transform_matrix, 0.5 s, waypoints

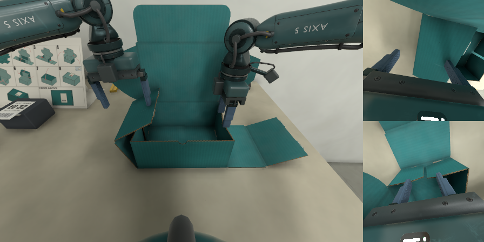R 468 -127 120, 1 1 -100, -100 1 -1, 60. L 465 151 169, 1 -8 -100, -1 -100 8, 110. Base. Head 0 39. Camera 114 0 384, 78 0 -63, 0 -100 0
right matrix: -0.010 -1.000 0.008 0.468 -1.000 0.010 0.009 -0.127 -0.009 -0.008 -1.000 0.120; gripper: 0.060
left matrix: 1.000 -0.010 0.006 0.465 -0.010 -0.997 -0.076 0.151 0.007 0.076 -0.997 0.169; gripper: 0.110
base: 0.000 0.000 0.000
head: -0.001 0.679

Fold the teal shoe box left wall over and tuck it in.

right matrix: -0.012 -1.000 0.003 0.469 -1.000 0.012 0.008 -0.127 -0.008 -0.003 -1.000 0.115; gripper: 0.061
left matrix: 1.000 -0.006 0.006 0.465 -0.006 -1.000 -0.005 0.111 0.006 0.005 -1.000 0.122
